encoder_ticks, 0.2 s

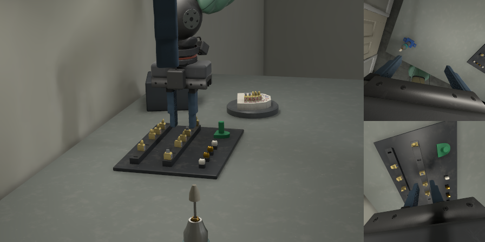R joints -50 127 30 102 109 -60 -40, 758 -456 61, 0 0 -100, -96 30 0, 28. L joints 108 33 -90 97 -74 97 -115, 773 71 319, 0 0 -100, 0 -100 0, 110. Torso joints 606. Base. Camera 762 698 437, 0 -95 -31, -100 1 -4
1475,3498,2389,3213,3288,1361,1590,28,3275,2425,1020,3156,1202,3153,741,110,606,0,0,2048

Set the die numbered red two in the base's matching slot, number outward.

1470,3498,2388,3212,3286,1365,1590,28,3275,2425,1020,3156,1202,3153,741,110,606,0,0,2048
